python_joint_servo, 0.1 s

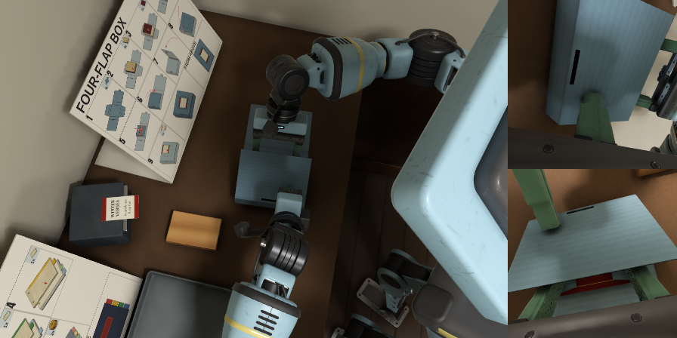R joints 97 23 -71 80 97 -82 -65, 524 -28 46, -24 47 -85, 89 46 0, 76. L joints 85 43 -74 125 51 -48 109, 457 21 59, 34 -69 -64, 30 -57 77, 0. Torso joints 380. Base. Camera 361 326 943, 20 -32 -93, -82 -58 3
right.servo_j([1.696, 0.397, -1.243, 1.399, 1.698, -1.427, -1.131])
right.gripper.move(0.076)
left.servo_j([1.483, 0.747, -1.299, 2.180, 0.898, -0.844, 1.897])
left.gripper.move(0.000)
torso.move(0.380)
base.move(0.000, 0.000, 0.000)

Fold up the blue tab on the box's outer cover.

right.servo_j([1.716, 0.437, -1.228, 1.378, 1.704, -1.472, -1.168])
right.gripper.move(0.056)
left.servo_j([1.432, 0.756, -1.295, 2.169, 0.846, -0.773, 1.886])
